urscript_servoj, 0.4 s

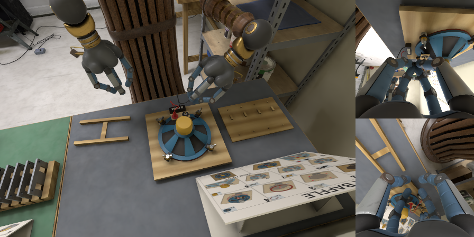R joints -16 -32 11 134 13 -95 -85, 329 -214 147, 11 13 -99, -7 99 13, 36, tips 0 -28 179, 28 0 179, 0 28 179, -27 0 179. L joints -1 -5 -2 101 43 -97 -135, 473 27 121, -9 -67 -74, 77 42 -48, 4, tips 0 18 177, 19 -1 178, 3 -6 176, -6 3 177. Torso joints 623. Base. Camera 860 -174 621, -53 18 -83, 39 92 -4
servoj([-0.2709, -0.5580, 0.1857, 2.3350, 0.2186, -1.6553, -1.4850]) # right
rq_move(208) # right
set_thumb([0.000, -0.028, 0.179]) # right
set_index([0.028, 0.000, 0.179]) # right
set_middle([0.000, 0.028, 0.179]) # right
set_ring([-0.027, 0.000, 0.179]) # right
servoj([-0.0259, -0.0864, -0.0296, 1.7550, 0.7446, -1.6975, -2.3485]) # left
rq_move(249) # left
set_thumb([0.000, 0.018, 0.177]) # left
set_index([0.019, -0.001, 0.178]) # left
set_middle([0.003, -0.006, 0.176]) # left
set_ring([-0.006, 0.003, 0.177]) # left
set_torso([0.623])
set_base([0.000, 0.000, 0.0000])

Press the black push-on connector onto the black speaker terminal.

servoj([-0.2710, -0.5571, 0.1858, 2.3344, 0.2187, -1.6559, -1.4851]) # right
set_ring([-0.028, 0.000, 0.179]) # right
servoj([-0.0026, -0.1862, 0.0261, 1.8054, 0.7139, -1.7384, -2.4769]) # left
rq_move(255) # left
set_thumb([0.000, 0.012, 0.175]) # left
set_index([0.011, 0.002, 0.174]) # left
set_middle([0.000, 0.000, 0.172]) # left
set_ring([0.002, 0.000, 0.172]) # left
set_base([0.000, 0.000, 0.0003])
